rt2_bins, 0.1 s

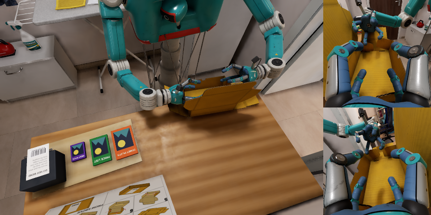R 432 -37 110, 5 99 -13, 44 -13 -89, 72, tips 0 -42 123, 42 0 123, 0 43 123, -42 0 123. L 418 110 109, -10 -98 -15, -77 -2 64, 72, tips 0 43 123, 42 0 123, 0 -43 123, -40 0 123. Base. Camera 781 -302 708, -47 14 -87, 30 95 -1

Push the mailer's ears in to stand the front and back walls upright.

0 128 128 128 128 128 128 88 128 128 128 128 128 128 128 128 128 128 128 128 132 127 126 128 132 128 110 128 128 128 128 128 128 128 128 128 128 128 128 128 128 128
